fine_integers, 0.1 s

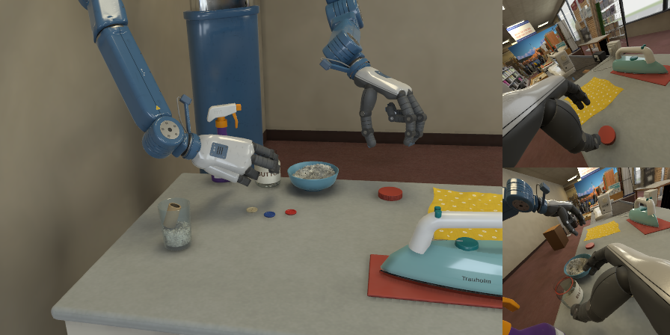R 561 -302 973, -43 70 -57, 85 53 0, 90, tips 21 11 176, 34 122 178, 9 122 178, -14 57 94, -31 56 85. L 774 -18 1031, 25 -10 -96, -89 -41 -19, 78, tips 21 -17 177, 34 -116 178, 9 -116 178, -14 -57 94, -31 -55 85. Camera 1717 -979 1468, -81 47 -36, 52 85 -5
56061,-30207,97307,-10877,-19538,-5700,8989,2150,1084,17646,3410,12187,17776,886,12219,17771,-1409,5686,9437,-3054,5553,8488,77386,-1842,103144,-25600,16725,-4102,7816,2143,-1670,17669,3350,-11613,17809,859,-11619,17769,-1425,-5689,9399,-3059,-5542,8467

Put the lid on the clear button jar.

56051,-30232,97333,-10903,-19551,-5689,8993,2141,1033,17643,3414,12192,17773,892,12235,17766,-1495,5697,9373,-3021,5554,8499,77522,-2740,100154,-25144,16659,-2128,7811,2149,-1701,17668,3358,-11587,17820,857,-11599,17782,-1465,-5662,9432,-2980,-5528,8460
